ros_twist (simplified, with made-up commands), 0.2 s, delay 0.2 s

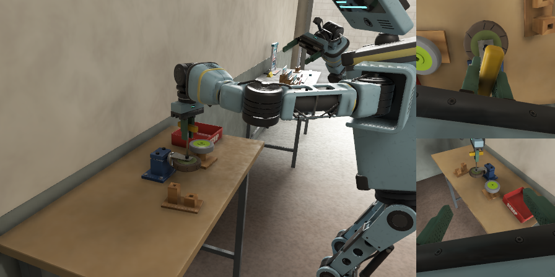R 384 -55 416, 37 83 -41, 92 -27 28, 110. L 543 442 179, 0 1 -100, 9 100 1, 17. Base. Camera -107 1252 593, 53 -76 -38, -81 -58 3

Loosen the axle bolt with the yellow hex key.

right_twist: {linear: {x: 0.000, y: 0.000, z: 0.000}, angular: {x: 0.00, y: 0.00, z: 0.00}}
right_gripper: {position: 0.110}
left_twist: {linear: {x: -0.015, y: 0.011, z: 0.002}, angular: {x: 0.00, y: 0.00, z: 0.00}}
left_gripper: {position: 0.000}
cmd_vel: {linear: {x: 0.000, y: 0.000}, angular: {z: 0.00}}
